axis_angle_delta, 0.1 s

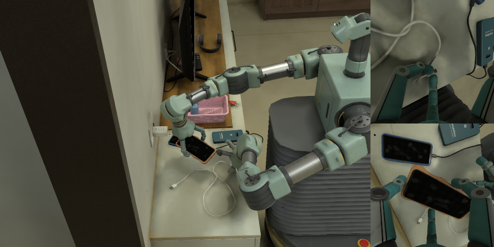R 593 -82 117, -22 -23 -95, -71 70 -1, 97, tips 0 -65 147, 45 25 147, -46 24 147. L 411 -37 18, 17 -44 -88, 32 -82 47, 72, tips 0 112 126, 10 0 137, -9 -3 135. Base. Camera 507 1217 1280, 6 -77 -63, -100 -2 -7

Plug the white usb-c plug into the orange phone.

right position: 0.0 0.0 0.1; rotation: 0.49 0.87 0.01 0.1; gripper: 8.2; thumb: 0.0 1.4 0.1; index: -2.2 -1.0 -0.3; middle: 2.2 -0.9 -0.3
left position: 0.0 0.1 -0.2; gripper: 5.6; thumb: 0.0 -0.1 0.1; index: -1.2 0.1 -0.7; middle: 0.8 0.2 -0.3
base: 0.0 0.0 0.0
